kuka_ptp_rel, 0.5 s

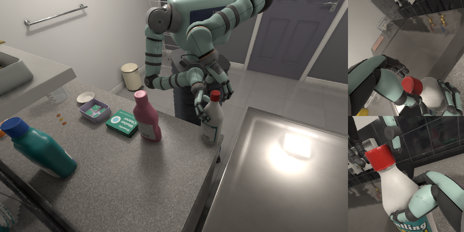R joints 8 19 -33 122 -10 -80 149, 473 -132 169, 79 49 -38, 53 -85 0, 60, tips 12 5 105, 17 77 107, 2 78 105. L joints 114 1 -95 60 119 -107 147, 477 -132 265, 0 1 -100, -84 -54 0, 53, tips 13 -6 104, 18 -71 105, 4 -72 105. Torso joints 396. Camera 892 -381 644, -68 14 -72, 26 96 -6

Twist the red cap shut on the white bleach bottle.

R: GRIP(45.2)
R: SET_thumb({thumb_x 1.6, thumb_y 0.2, thumb_z -0.1})
L: PTP_REL {A1 0.15, A2 -0.47, A3 0.08, A4 -0.40, A5 0.23, A6 -0.17, A7 0.13}
L: GRIP(52.5)
